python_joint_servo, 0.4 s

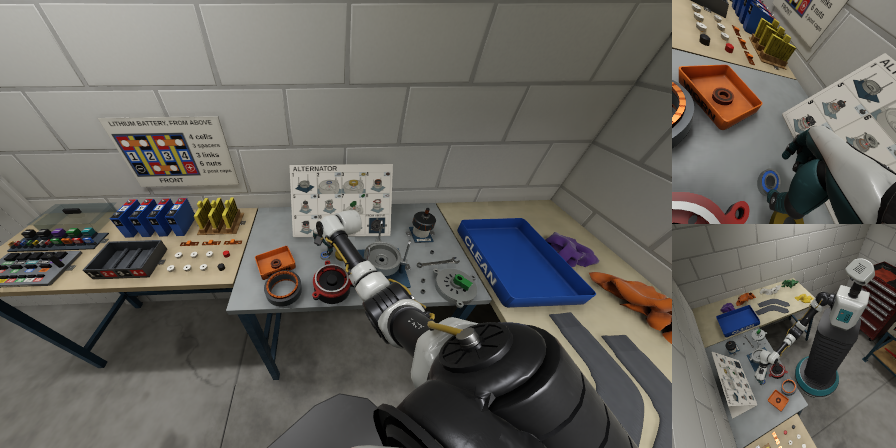R joints 30 21 63 28 -57 -17, 592 -396 52, 3 0 -100, 100 8 3, 31, tips 15 15 124, 15 78 126, 6 43 74, -10 41 66, -22 39 60. Torso joints 443. Base. Head -37 41. Camera 60 -56 733, 60 -45 -66, -60 -80 0
arm.servo_j([0.528, 0.360, 1.096, 0.491, -0.990, -0.294])
arm.gripper.move(0.031)
arm.move_thumb(0.015, 0.015, 0.124)
arm.move_index(0.015, 0.078, 0.126)
arm.move_middle(0.006, 0.043, 0.074)
arm.move_ring(-0.010, 0.041, 0.066)
arm.move_little(-0.022, 0.039, 0.060)
torso.move(0.443)
base.move(0.000, 0.000, 0.000)
head.move(-0.647, 0.722)

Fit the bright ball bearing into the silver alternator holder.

arm.servo_j([0.529, 0.368, 1.088, 0.503, -0.989, -0.310])
arm.gripper.move(0.030)
arm.move_ring(-0.010, 0.041, 0.065)
arm.move_little(-0.021, 0.039, 0.059)
